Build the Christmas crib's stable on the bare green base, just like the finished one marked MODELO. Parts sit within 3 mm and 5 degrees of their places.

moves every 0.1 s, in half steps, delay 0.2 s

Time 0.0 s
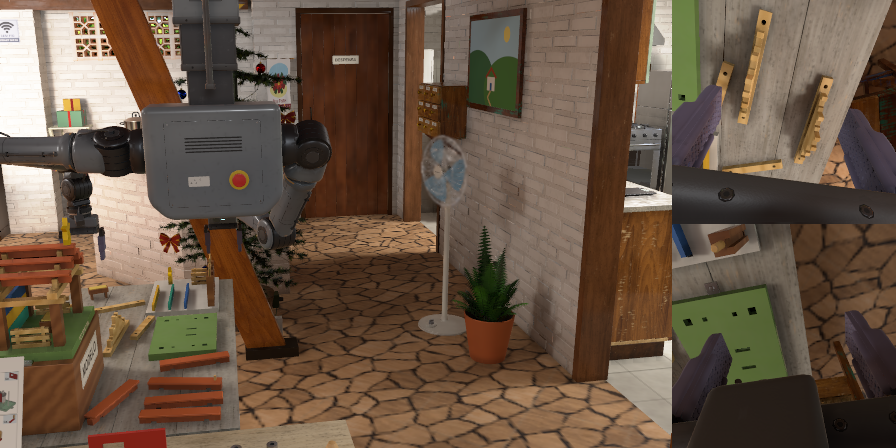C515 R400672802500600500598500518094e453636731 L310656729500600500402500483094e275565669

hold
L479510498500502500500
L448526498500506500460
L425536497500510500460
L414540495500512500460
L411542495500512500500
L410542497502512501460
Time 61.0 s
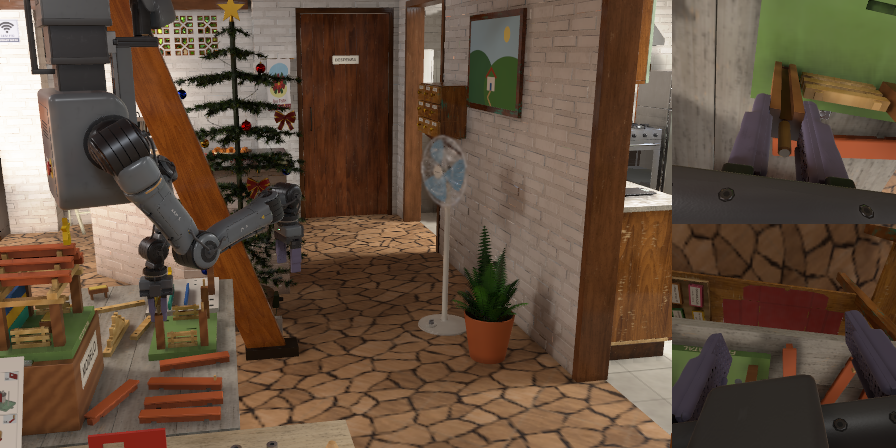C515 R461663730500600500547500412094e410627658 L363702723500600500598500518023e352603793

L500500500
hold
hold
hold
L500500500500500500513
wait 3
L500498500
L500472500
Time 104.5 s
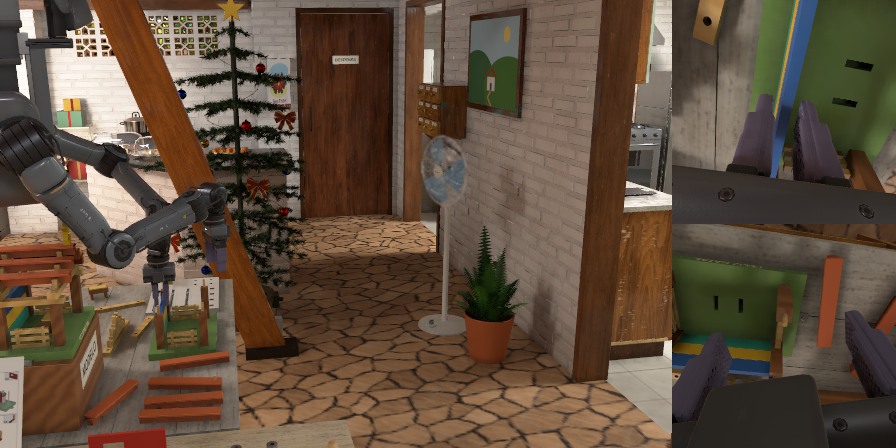C515 R407663733500600500547500412094e355627661 L358699750500600500598500518020e313592794

L453484544500510500500
L442520552500514500500
L438538553498514501500
L440542554500514500500e447496523
L448552550500514500500
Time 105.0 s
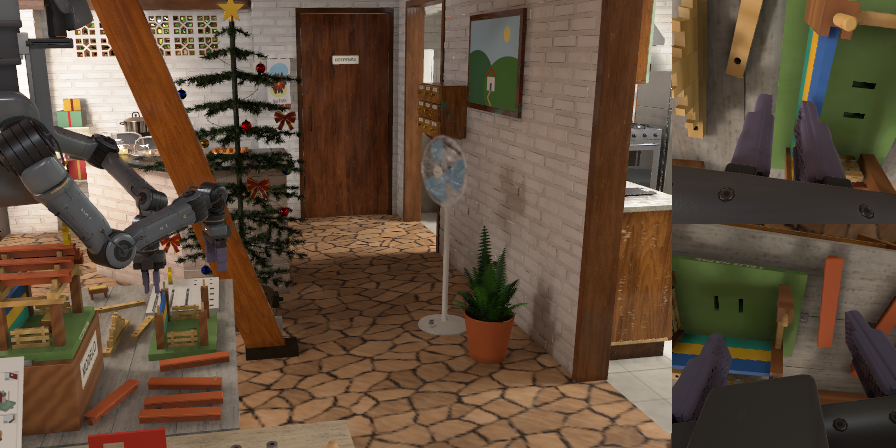C515 R407663733500600500547500412094e355627661 L347694761500600500600500508028e302586803

L456562541500514500500
L468568527500512500500
L483566513500510500500
L495544504502506499500
L498516501
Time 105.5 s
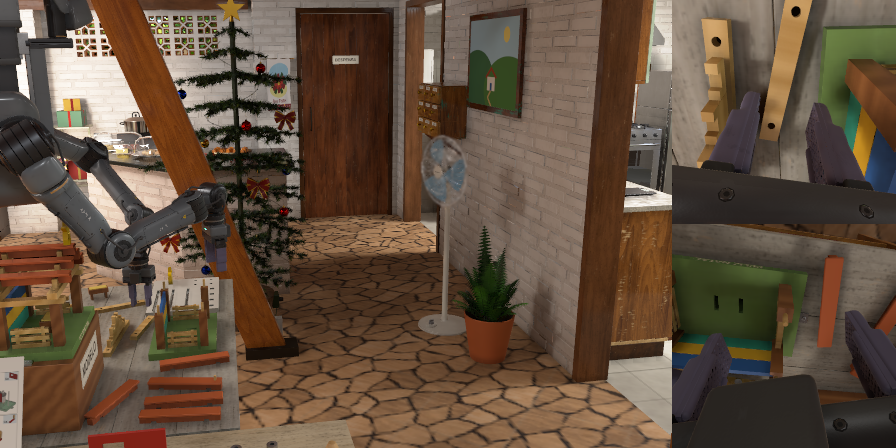C515 R407663733500600500547500412094e355627661 L335711772499600500600501496039e292589806

L500502503500500500500
hold
L502502499
L500530497
L499566498
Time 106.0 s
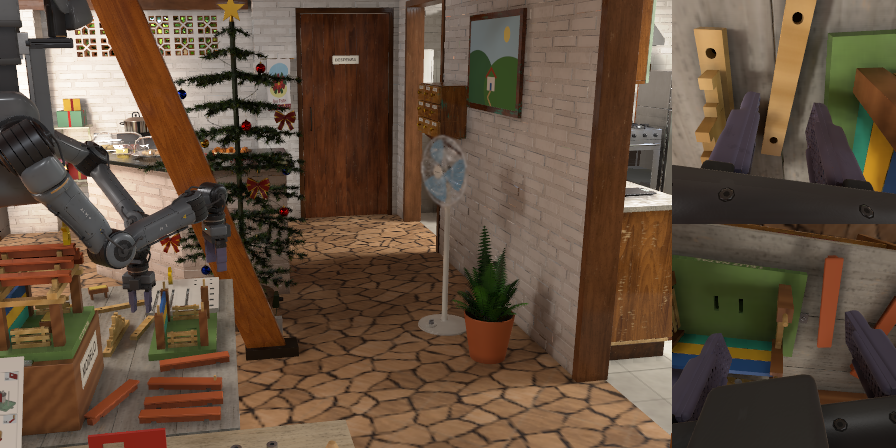C515 R407663733500600500547500412094e355627661 L335714772500600500600500494039e292592804

L498570497
L499554498
L501530502
hold
hold
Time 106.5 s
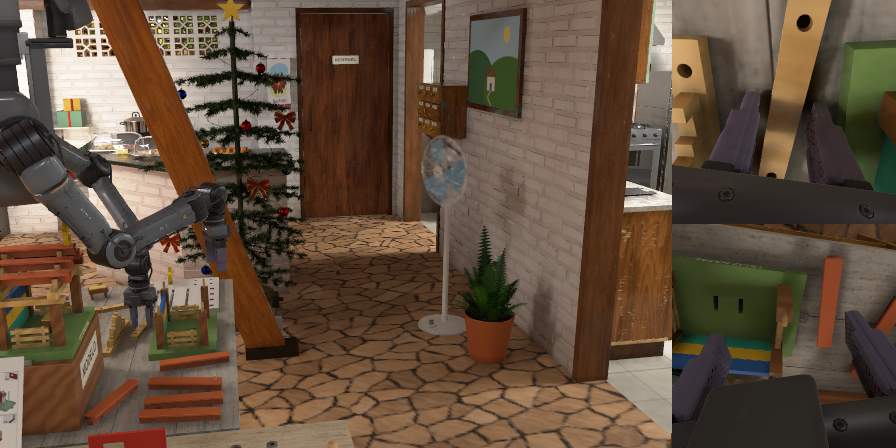C515 R407663733500600500547500412094e355627661 L334729772499600500600501494039e295600799

L501498502500500500461
L500500500
L500500500
hold
hold
hold
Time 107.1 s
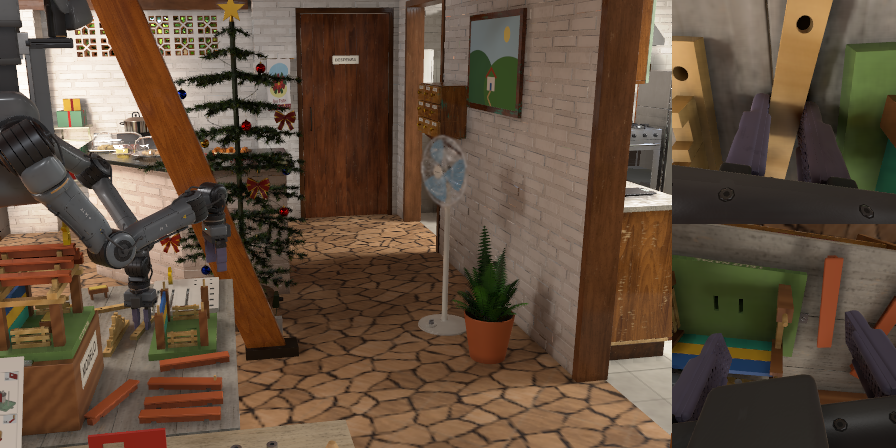C515 R407663733500600500547500412094e355627661 L335729772500600500600500494024e296601798

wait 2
L501472489e503482510
L505444474e502468519
L509428455e502470516
L511424439e510474510
L514422433e519476505
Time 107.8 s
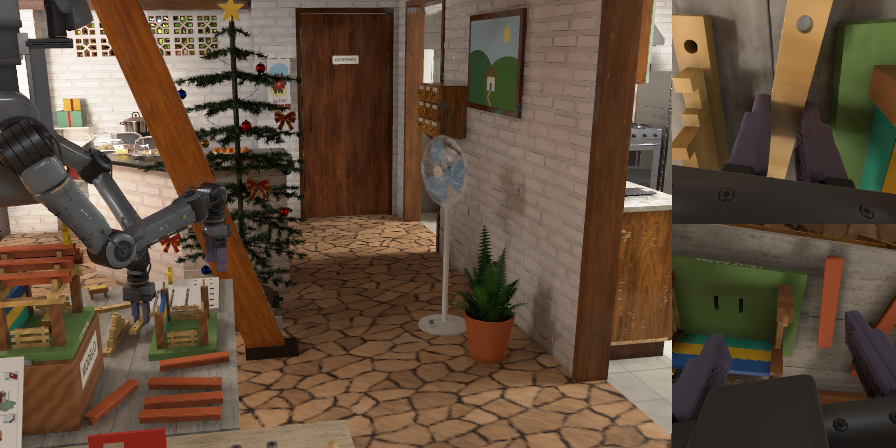C515 R407663733500600500547500412094e355627661 L335721768500600500600500494023e296597800

L512424437500502500500e524480499
L512438450500514500500
L515452463501528502500
L518456471501534502500
L522456476498536501500
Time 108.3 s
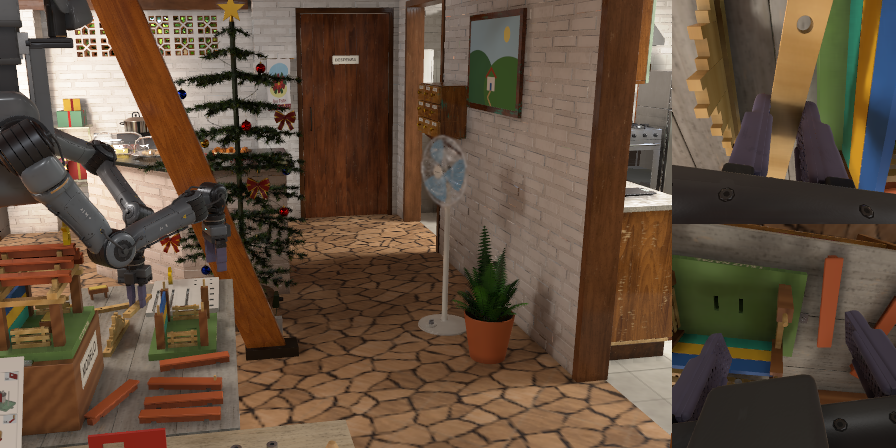C515 R407663733500600500547500412094e355627661 L339701752500600500599500486023e300591802

L525458483498536501500
L529458488500536500500
L535462493500536500500
L540466502500538500500
L543468510500536500500
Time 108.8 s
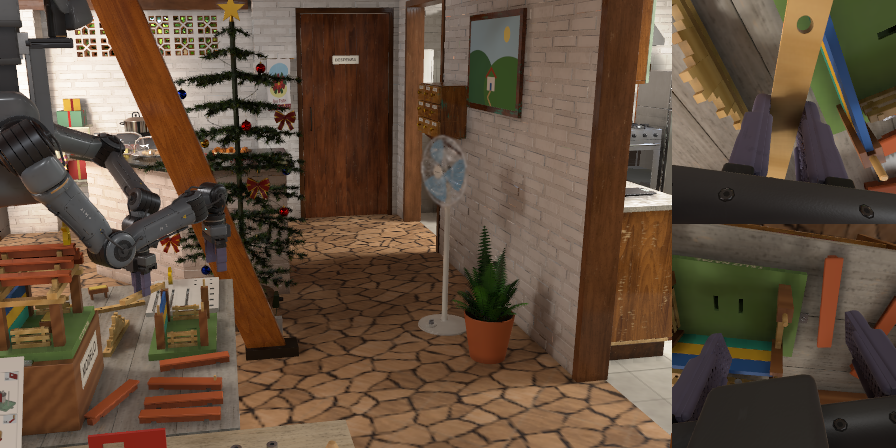C515 R407663733500600500547500412094e355627661 L346689747500600500588500453023e309585800

L542472515500536500500e524468494
L545476519500536500500
L546480520500536500500
L546492520500536500500
L542506518500536500500
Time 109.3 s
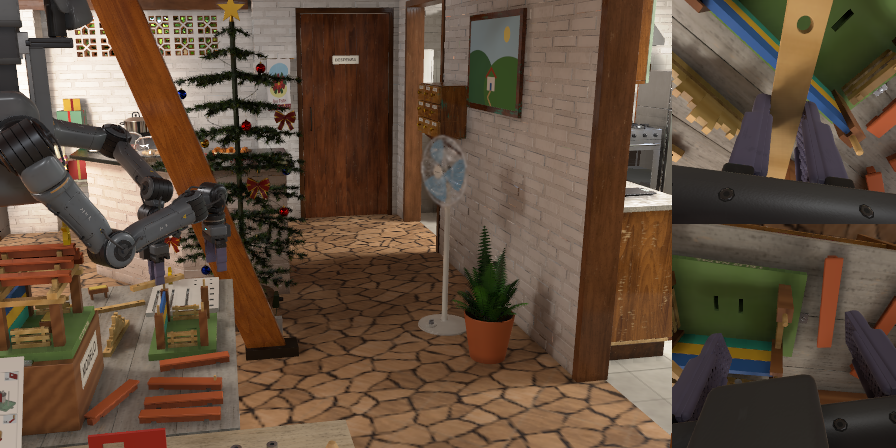C515 R407663733500600500547500412094e355627661 L358682750500600500566500425023e315577799

L530524512500536500500
L516538508502534499500
L507528502500520497500
L503508500499506498500
hold
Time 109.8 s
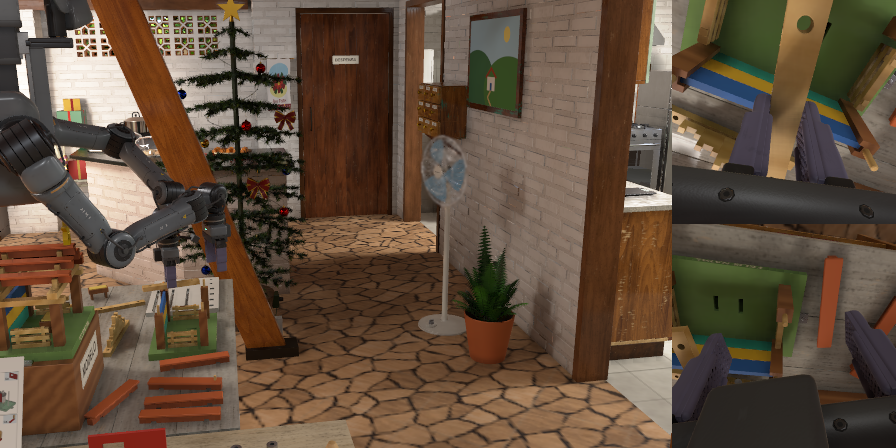C515 R407663733500600500547500412094e355627661 L366687754500600501538501408023e320576795

hold
hold
hold
Re508500497
hold
Re510498497 L500500500
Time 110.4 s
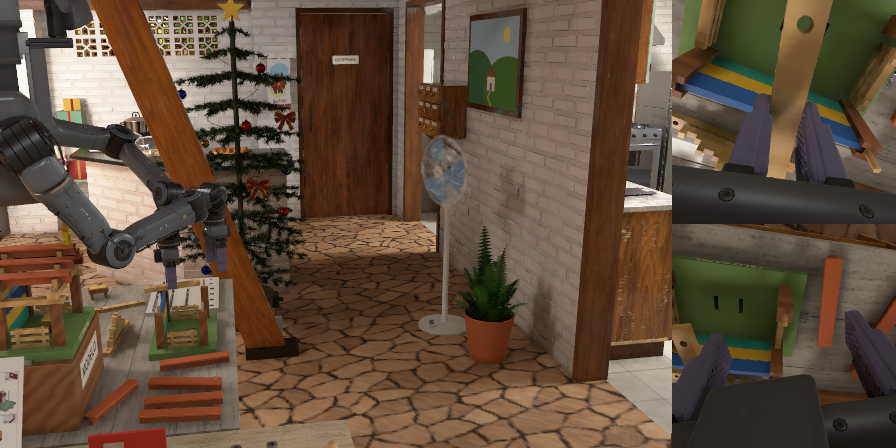C515 R407663733500600500547500412094e355627661 L366687754500600500538500407023e320577795

hold
hold
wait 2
B499500498
B498501494
B497501490
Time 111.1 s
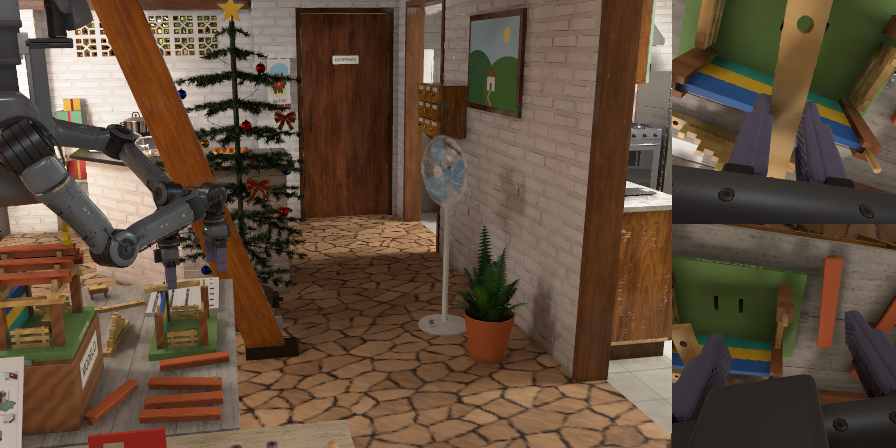C515 R407663733500600500547500412094e357627660 L366687754500600500538500407023e320577795

B495501488
B495501486
B495501485
L501500502 B495501486
B495501488
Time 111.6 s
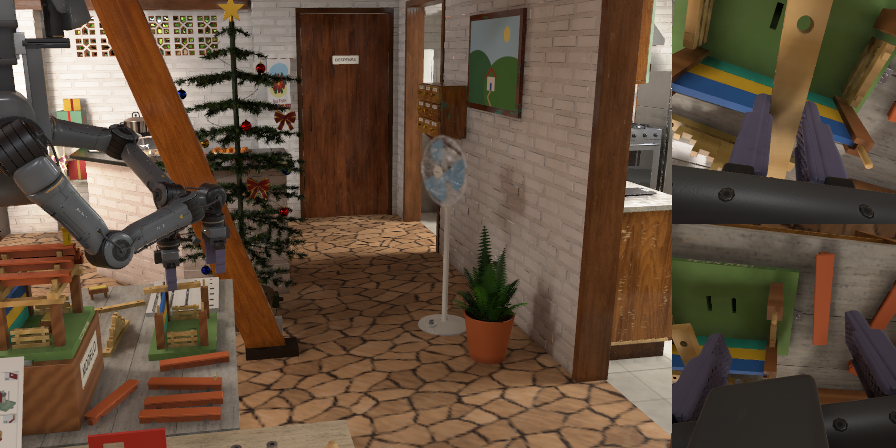C515 R407663728500600500544500410094e355627657 L367687750500600500534500406023e323577793

B496501491
B498501495
hold
hold
hold
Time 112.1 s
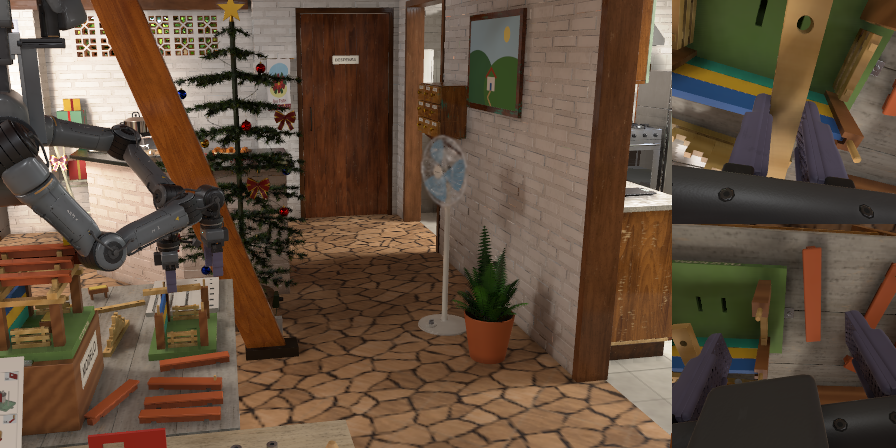C515 R407663723500600500540500408094e352627654 L368687747500600500530500405023e326577791

hold
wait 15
R504498499
R517494498499498493500
R536486495498496486500
R557478491497494479500
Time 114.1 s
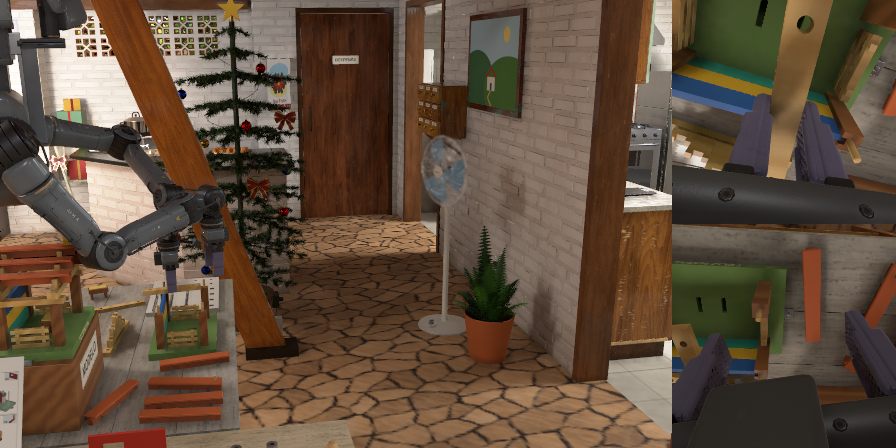C515 R408663723501600500540500409094e352627654 L368687747500600500530500405023e326577791

R580466487496490469500
R597452482495488462500
R613438479492486456500
R626424475490484453500
R633410468488482448500
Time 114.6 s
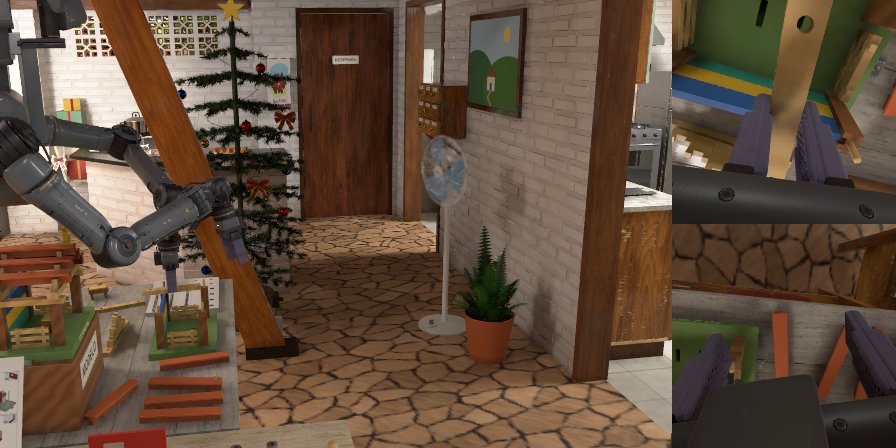C515 R429653719529596497546483413094e362623649 L368687747500600500530500405023e326577791

R636396463484480444500
R637386454482478444500
R636374444479478444500
R629368434476480446500
R620364424473480452500e561410418
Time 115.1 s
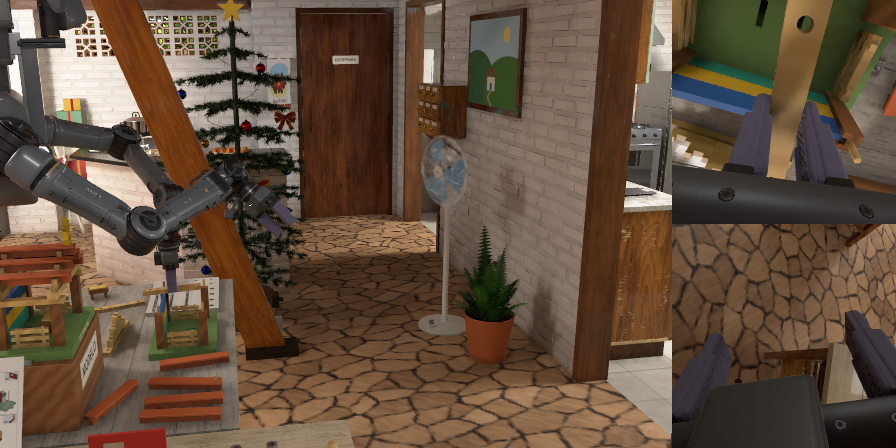C515 R466625709573568494543447427094e384609635 L368687747500600500530500405023e326577791

R610366413470482455500e550406412
R601372400469486460500e536406408
R589382390469488466500e522408405
R577388379470490473500e509412406
R564402371471494480500e497418408
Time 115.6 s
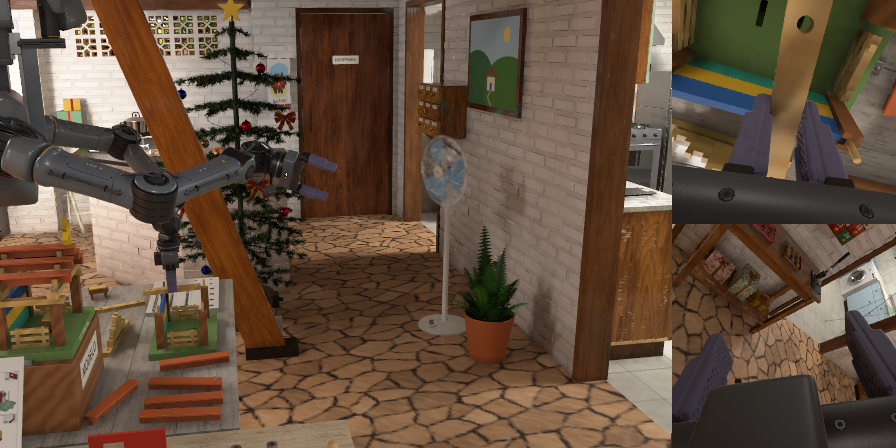C515 R498588685596528495523415453094e399584612 L368687747500600500530500405023e326577791

R552414367474496483500e487428412
R541428366476498489500e480440415
R530442370481502493500e475448428
R522454378485502495500e472458433
R514466390487502498500e472466442
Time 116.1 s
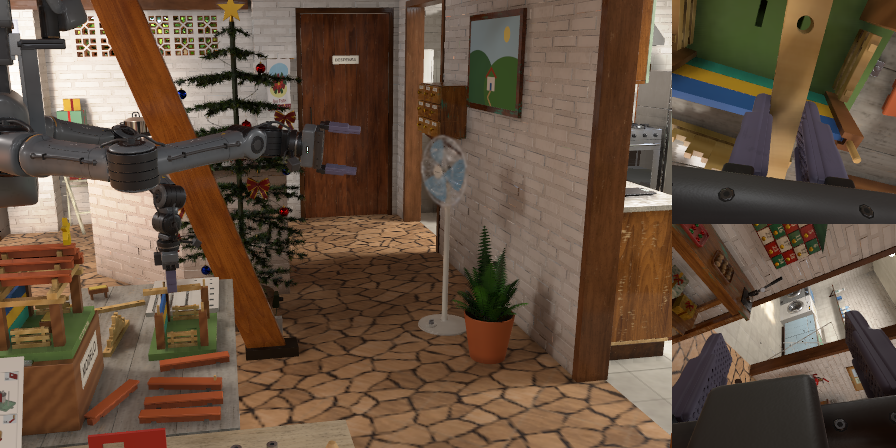C515 R513564648599511494509403478094e398563587 L368687747500600500530500405023e326577791

R508476404490502501500e473474452
R505482422493502501500e481480464
R503490441496502501500e484486474
R500494462499502501500
R499496482499502501500
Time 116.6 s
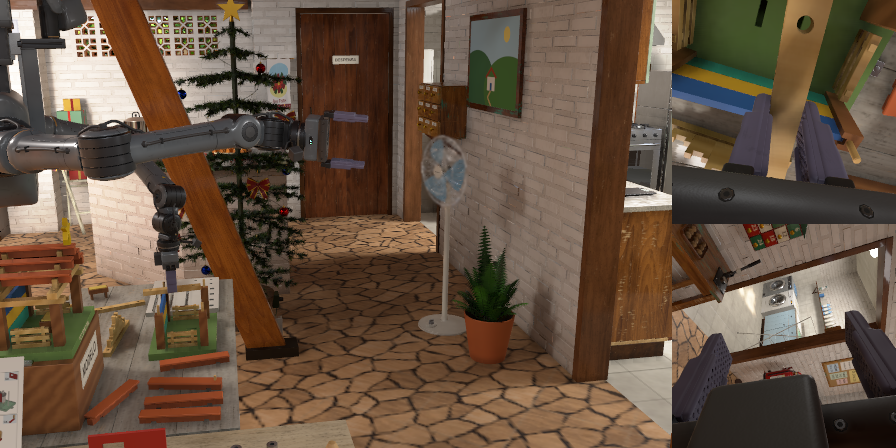C515 R516556621599509491508401488094e390554573 L368687747500600500530500405023e326577791

hold
hold
hold
L514494471500506500500
L531486442500510500500
L540482426500512500500
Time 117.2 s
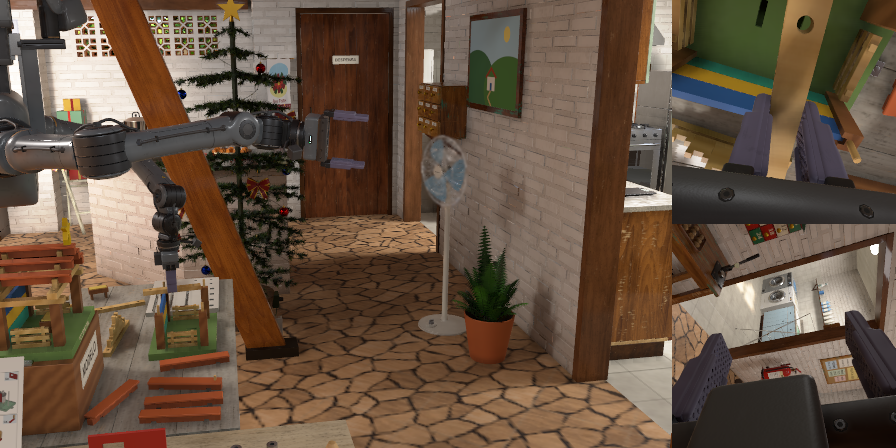C515 R516556618599510490508401488094e389553570 L368687747500600500530500405023e326577791

L540486426500514500500
L531502439500512500500
L521518454500510500500
L511518476
L505512493
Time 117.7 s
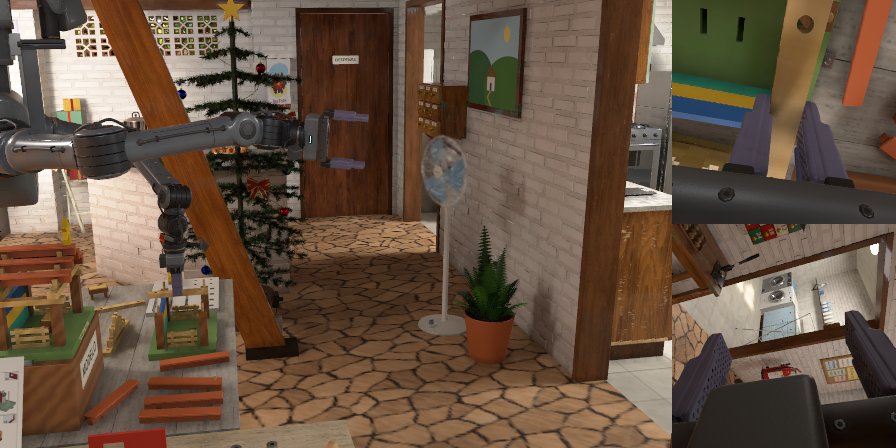C515 R516556618599510490508401488094e389553570 L378685729500600500519500402023e337578778

L501504501500500500500
hold
L500500500
hold
hold
L500504500
